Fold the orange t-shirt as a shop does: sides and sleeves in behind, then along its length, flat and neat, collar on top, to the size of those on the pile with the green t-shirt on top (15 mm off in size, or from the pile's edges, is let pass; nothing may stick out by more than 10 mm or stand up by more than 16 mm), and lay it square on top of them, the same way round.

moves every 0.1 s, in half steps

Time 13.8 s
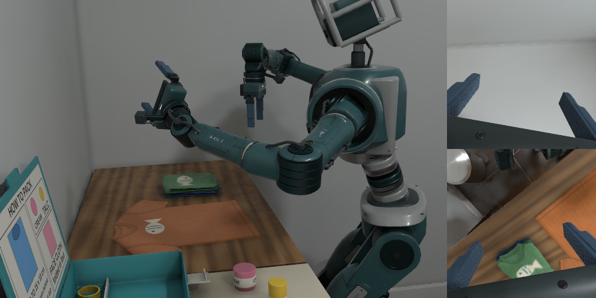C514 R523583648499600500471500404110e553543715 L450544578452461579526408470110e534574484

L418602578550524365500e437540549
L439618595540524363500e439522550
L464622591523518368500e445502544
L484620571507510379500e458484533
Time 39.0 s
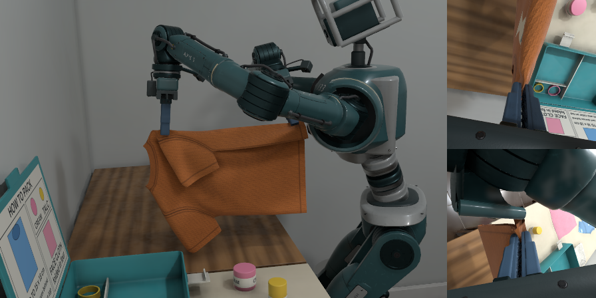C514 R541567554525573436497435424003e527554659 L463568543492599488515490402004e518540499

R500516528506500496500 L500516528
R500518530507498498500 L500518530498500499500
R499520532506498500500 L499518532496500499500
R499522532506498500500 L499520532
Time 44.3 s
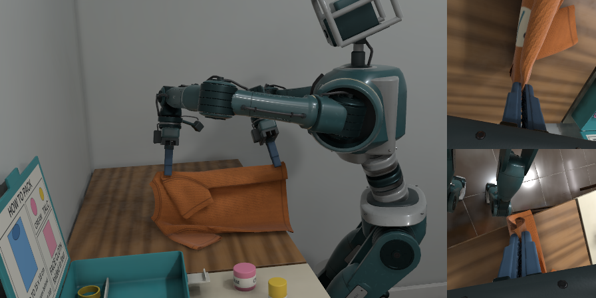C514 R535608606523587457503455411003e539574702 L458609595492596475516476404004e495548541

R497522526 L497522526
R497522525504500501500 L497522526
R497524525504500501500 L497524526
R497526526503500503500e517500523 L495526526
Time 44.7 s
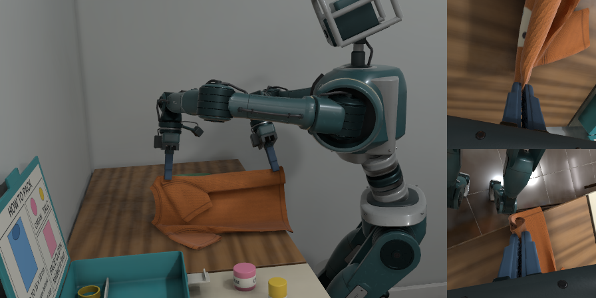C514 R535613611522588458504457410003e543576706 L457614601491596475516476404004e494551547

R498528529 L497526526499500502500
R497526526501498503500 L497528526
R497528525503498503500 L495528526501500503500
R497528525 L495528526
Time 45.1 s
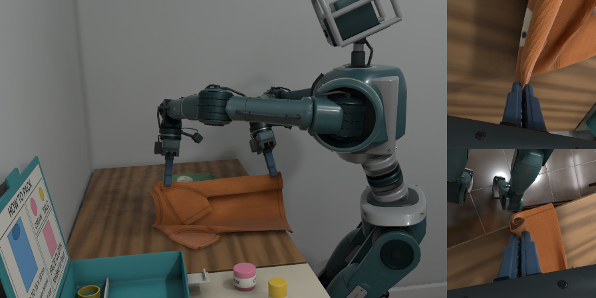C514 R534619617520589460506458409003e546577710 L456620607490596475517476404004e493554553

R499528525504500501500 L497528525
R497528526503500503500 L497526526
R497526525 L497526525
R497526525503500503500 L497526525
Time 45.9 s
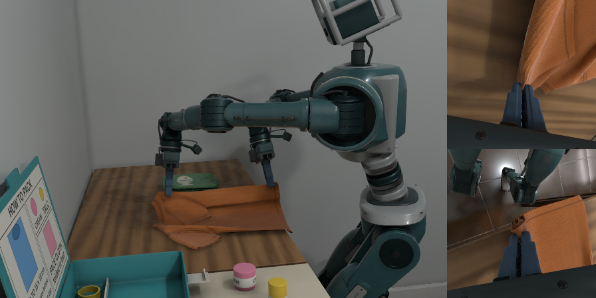C514 R532631628516592463508461408003e554580717 L455632617490596475517477404004e494561566

R499524521 L497524520
R497522518501500503500 L497520518
R497520518501500503500 L499520519
R497518518501500503500 L497520518
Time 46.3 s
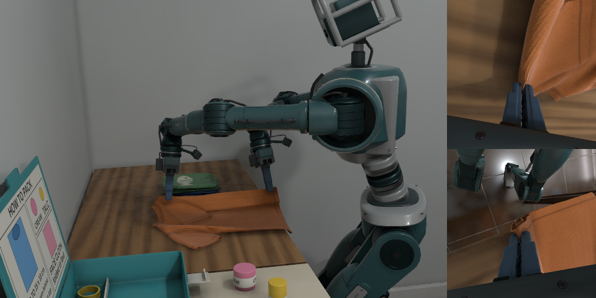C514 R532636632514592464509462408003e557582719 L454637621490596475517477404004e496565572

R497518518501500503500 L497518518
R500518517 L497518518
R498518516499500502500 L497516518
R497516518 L497516518
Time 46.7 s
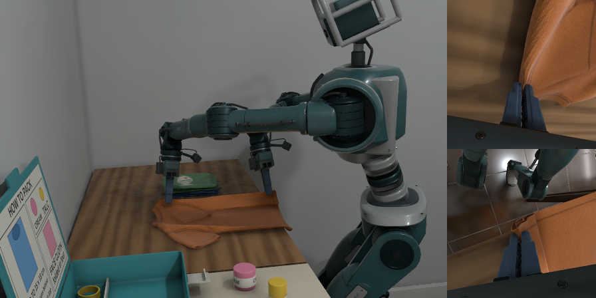C514 R531640636512592464509463408003e561583721 L454641625490596475517477404004e498568577

R497514518 L496514516
R498514516 L496514516
L498510510
hold
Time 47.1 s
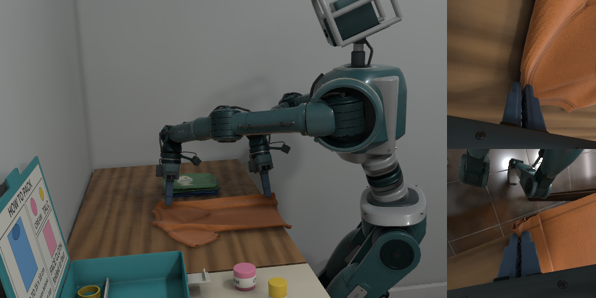C514 R531643639512592463509462408003e563584723 L453644628490596475517477404004e500571582

R500500500
hold
hold
R500500500499500502514 L500498500498500499515
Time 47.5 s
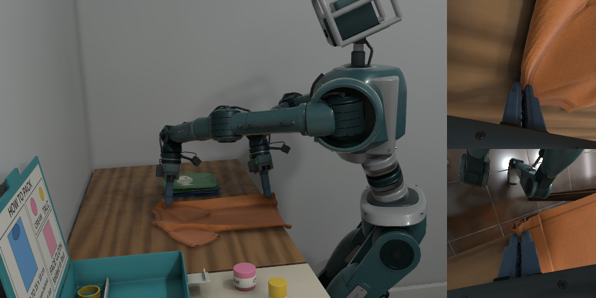C514 R531643639512592464510462408004e563584723 L453643628490596475517477404004e500571582

R500500500499500502506 L500498500498500499506
L499500502500500500500
hold
L500500500
hold
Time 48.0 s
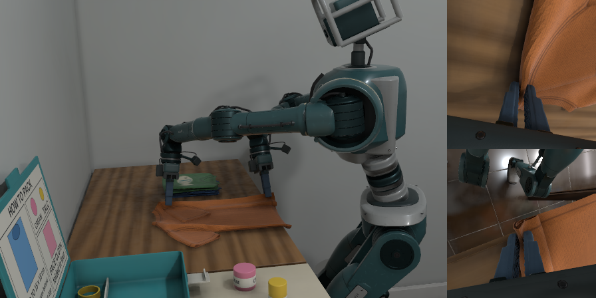C514 R531643639511592463510462408008e564584723 L453643628490596475517477404009e500571583

hold
hold
hold
hold
hold
hold
hold
R499500502
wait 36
R500500500500500500510 L500500500500500500509
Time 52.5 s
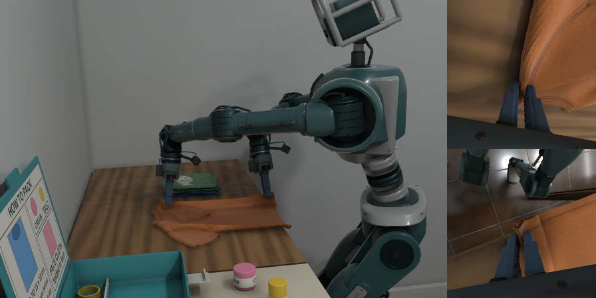C514 R531643639511592463510462408008e564584723 L453643628490596475517477404009e500571583

hold
L499500502
R500498500
R500498500500500500508 L500500500500500500509
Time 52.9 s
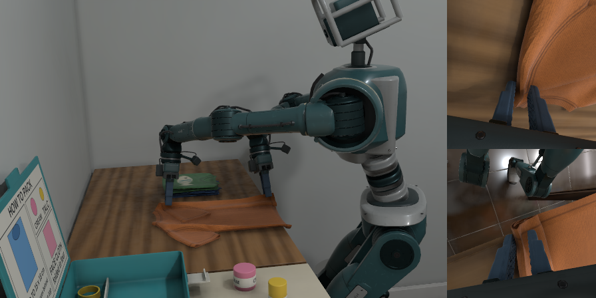C514 R531642639512592463510462408018e564584723 L453643629490596475517477404018e501571583

L500500500
R499500502500500500509 L500500500500500500509
hold
hold
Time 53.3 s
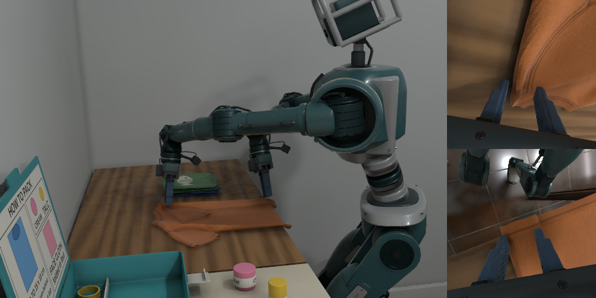C514 R531642639511592463510462408035e564584723 L453643629490596475517476404036e501571583

L500500500
hold
hold
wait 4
R499482508 L500480506
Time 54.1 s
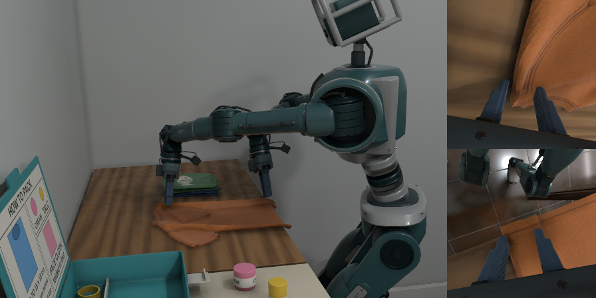C514 R531642639511592463510462408035e564584723 L453643629490596475517476404036e501571583

R499462515 L498462512
R498456516 L498456510
R498460510 L500460504
R499464502503500499500 L503462499
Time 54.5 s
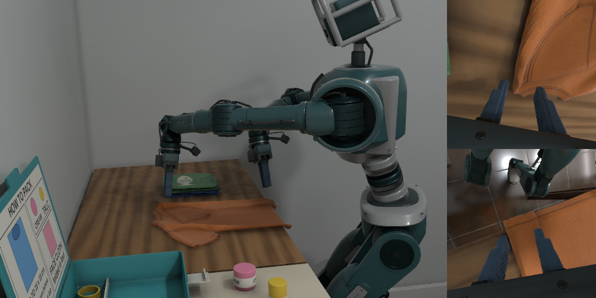C514 R531634642511592463510462408035e565579725 L453635631490596475517476404036e501567584

R501466492504500500500 L505464493503500499500
R499468478506498500500 L510462480505500498500
R497468467510498502500 L516462468508500496500
R498470452514500503500 L523462455510502495500e474460414
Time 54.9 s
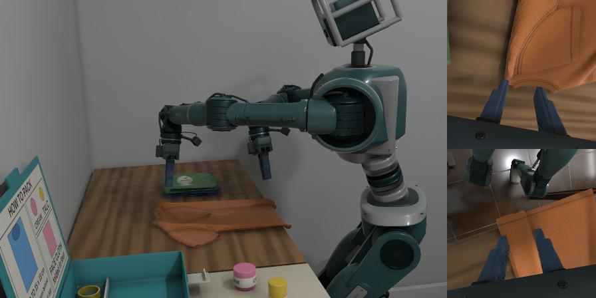C514 R530627638511594468511467406035e559576722 L455627627491597478516480403036e496562574

R500472442516500504500e430472448 L529466445511502493500e479460402
R501476439518498504500 L532470437511500493500e486470399
R500482438518498504500 L531478435514500492500
R499490440516498504500 L528488436511500493500
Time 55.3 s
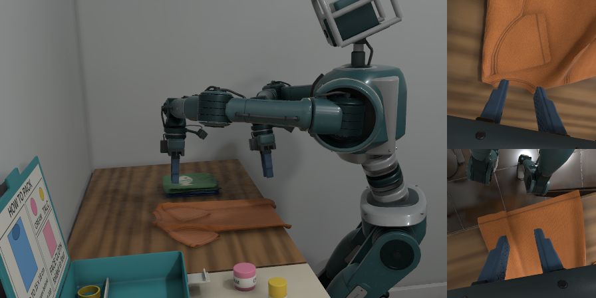C514 R531621625508598480512479403035e544571709 L461620614495599487514488402036e493555552

R499496444514500503500 L525496439508500495500
R499500451511500504500 L522500442508500496500
R500502453509500503497 L517500442508500496497
R500504455509500503500 L516500444506500496500
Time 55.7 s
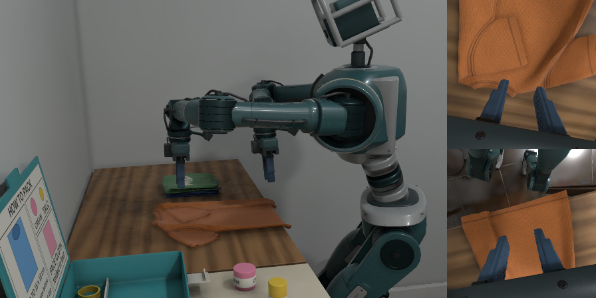C514 R531621614506599489513489401035e534568694 L466620601497600494514494401035e495555535

R501504458509498505496 L516502446505500498496
R500506460507498505500 L515502448505500498500e517498442
R501506462507500505500 L512500449505500498500e521494444
R501508464508500503500 L509500452
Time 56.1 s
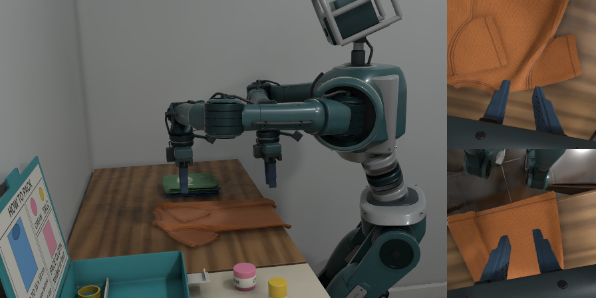C514 R531622605503600495514495401031e530567682 L469620590499600498514498401031e499555522

R499510468506500502497 L510502455503500497497
R500510470503500503500 L510500457
R502510473503500503500 L508500460503500499500
R500506483 L505500476
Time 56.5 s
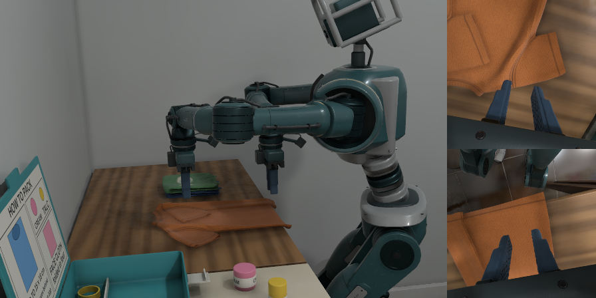C514 R531624598501600499513499401028e528567674 L472620580500600500514500401028e503556512

R500502494502500501500 L501500492
L500500500
hold
R500502500 L501500498
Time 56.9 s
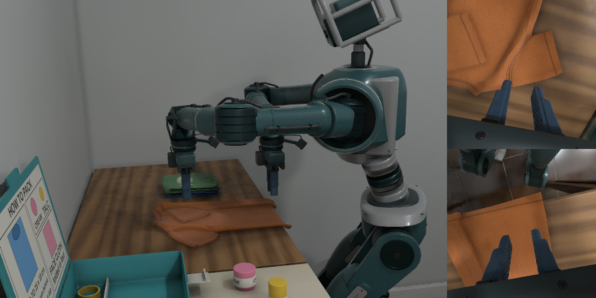C514 R531625597500600500513500401028e527567672 L472620579500600500514500401028e504556511

R500504496 L502506488
R500508489 L506514477
R501512485 L509518471
R503514486 L509520469
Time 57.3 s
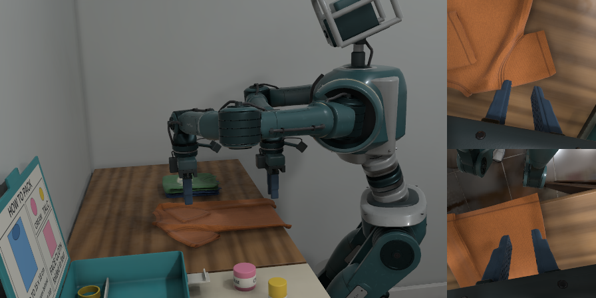C514 R531627595501600500514500401028e527568670 L473622574500600500514500401028e506557508

R500516487 L509524469
R499518487 L509528469
R501522485 L507530470
R503526486 L508534473
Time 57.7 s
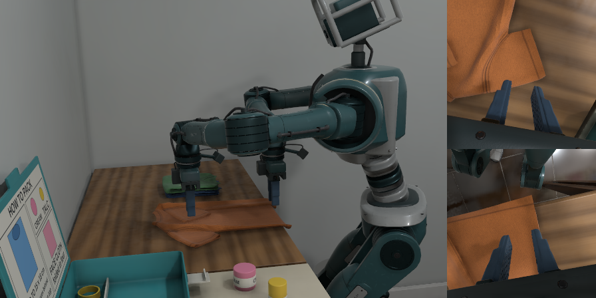C514 R531631592501600500514500401028e527570667 L475629568500600500514500401028e510560503

R502526490 L506536477
R501526492 L504536482
R500528494 L505538487
R500530494 L503538491e504508495
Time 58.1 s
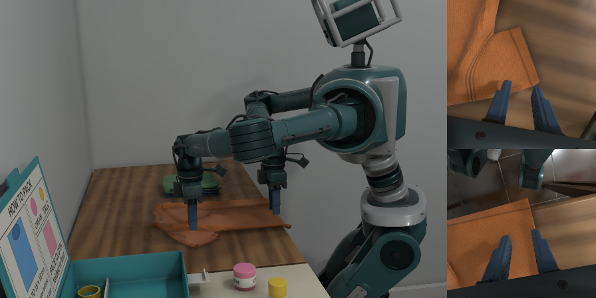C514 R531637590501600500513500401028e527573665 L476637564500600500514500401028e512563500

R500530496 L503536492e500504500
R501528496 L502534494
R501526498 L501532496
R500524500 L501528496
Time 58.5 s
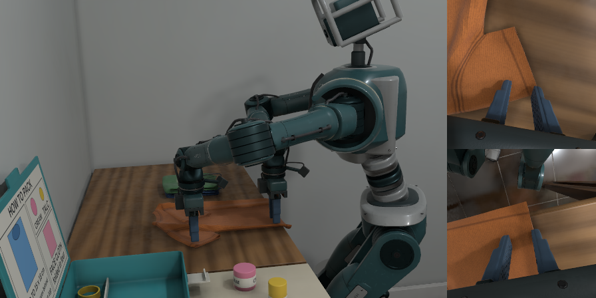C514 R531643590501600500513500401028e528576664 L477644563500600500514500401028e511564501

R500514500 L500518500
L500506500
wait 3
L500500500
R500502500 L500502500
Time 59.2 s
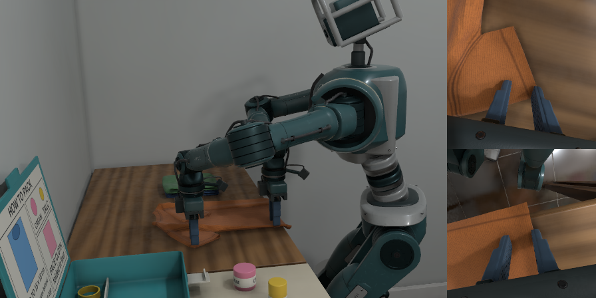C514 R531644590500600500513500401028e528577664 L477646563500600500514500401028e511565501

R500506500 L500506500
R500506500 L500508500
R500506500 L500506500
R500506500 L500506500
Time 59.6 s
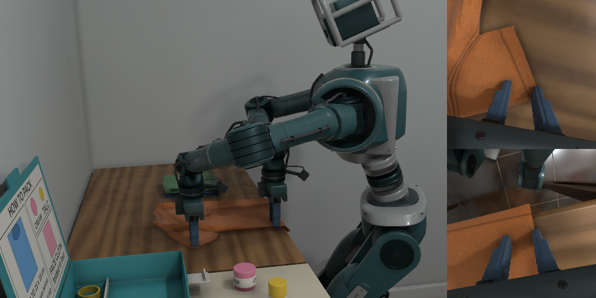C514 R531646590500600500513500401028e528577664 L477647563500600500514500401028e511566501

R500506500 L500508500
R500506500 L500508500
R500506500 L500508500
R500506500500500500497 L500508500500500500497
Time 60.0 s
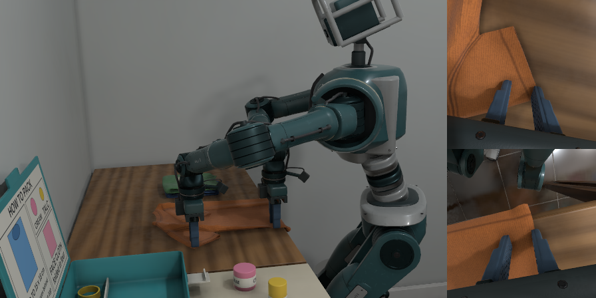C514 R531646590500600500513500401028e528578663 L477647563500600500514500401029e511566501

R500508500500500500509 L500508500500500500509
R500506500498500499490
R500506500498500499515
hold
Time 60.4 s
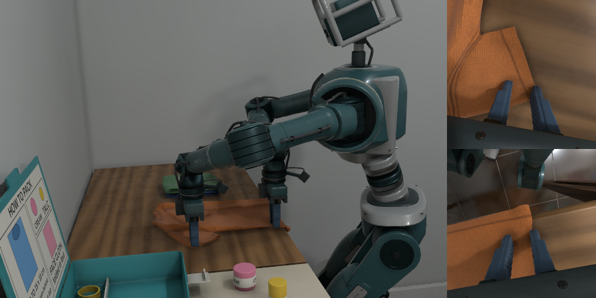C514 R531646590500600500514500401021e528578664 L477647563500600500514500401026e511566501

R500506500501500498507 L501506498
L501506498
hold
hold
hold
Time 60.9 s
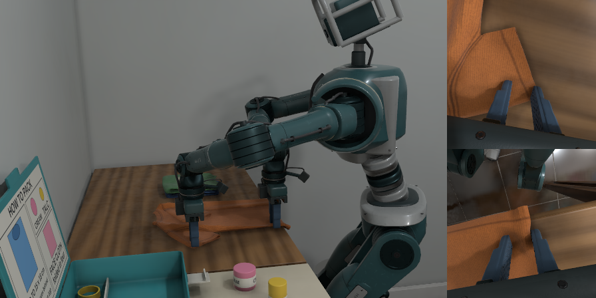C514 R531646590500600500514500401028e528578663 L477647563500600500514500401027e511566501

hold
hold
R500506500498500499495 L501508498500500500496
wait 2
R501506498500500500500 L501506498
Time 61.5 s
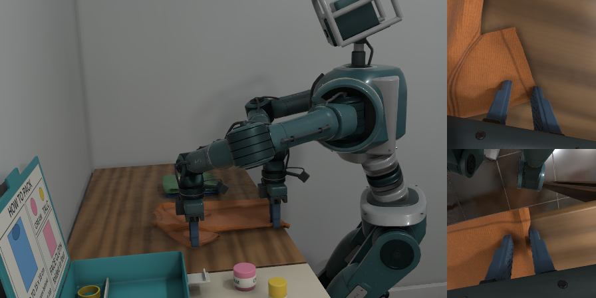C514 R531646590500600500514500401023e528578664 L477647563500600500514500401027e511566501

hold
L501508498
R500504500498500499496 L501508498500500500496
L501506498
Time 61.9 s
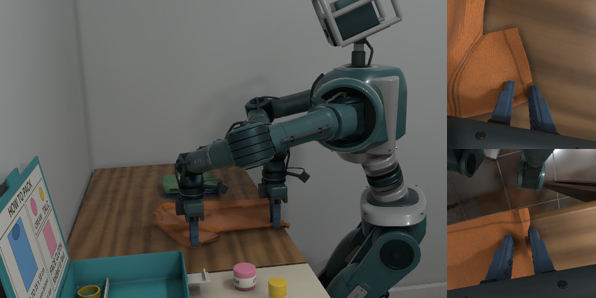C514 R532646590500600500514500401020e528578663 L477647563500600500514500401020e511566501

hold
hold
R501506498500500500496 L500508500501500498496
hold
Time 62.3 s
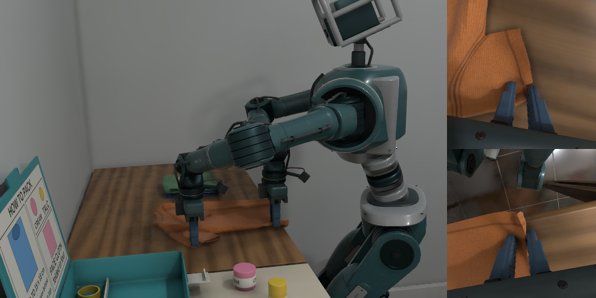C514 R532646590500600500514500401016e528578663 L477647563500600500514500401016e511566501

hold
hold
R500506500498500499495 L501506498500500500495
hold
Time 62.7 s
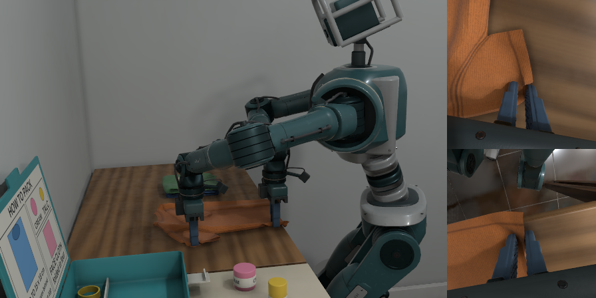C514 R532646590500600500514500401012e528578663 L477647563500600500514500401012e511566501

hold
hold
R500504500501500498494 L501508498500500500494
R500506500501500498494 L501508498500500500494
hold
